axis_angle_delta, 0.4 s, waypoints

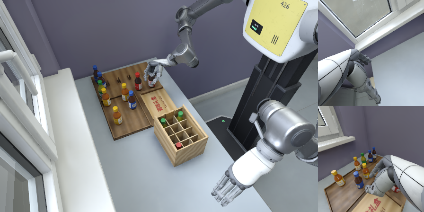R 541 -247 175, 58 27 -77, 42 -91 0, 14, tips 15 29 134, 17 72 135, 7 47 80, -11 43 72. L 566 411 332, 0 0 -100, -98 -17 0, 104, tips 9 10 133, 25 -112 135, 7 -113 135, -11 -113 131. Base. Camera 867 538 964, -28 -58 -76, -90 43 0

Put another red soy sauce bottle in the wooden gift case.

right position: -1.0 -13.8 -1.7; rotation: 0.00 -0.11 -0.99 6.2; gripper: 1.4; thumb: 0.0 0.0 0.0; index: 0.0 -0.1 0.0; middle: 0.0 0.0 0.0; ring: 0.0 0.0 0.0
left position: 0.0 0.0 0.0; rotation: 0.97 -0.20 0.16 0.1
base: 0.0 0.0 0.0
